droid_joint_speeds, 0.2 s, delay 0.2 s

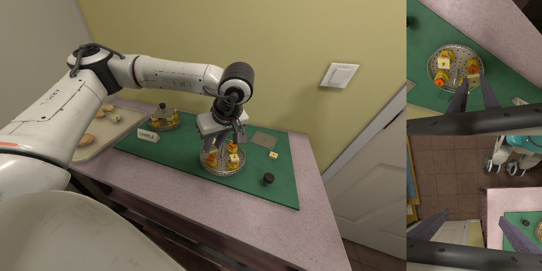R joints 147 52 -121 98 -55 103 -140, 400 -299 263, 0 0 -100, 0 100 0, 128. L joints 107 37 -97 112 -92 100 -53, 452 198 102, 20 27 -94, -81 59 0, 29. Torso joints 366. Base. Head 32 39. Camera 143 45 432, 66 41 -63, 52 -85 0

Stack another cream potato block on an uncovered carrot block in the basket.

[0.00, 0.00, 0.00, 0.00, 0.00, 0.00, 0.00, 0.00, -0.10, 0.00, -0.06, 0.03, -0.12, -0.08, 0.05, 0.81, 0.000, 0.000, 0.000, 0.00, 0.00, 0.00]
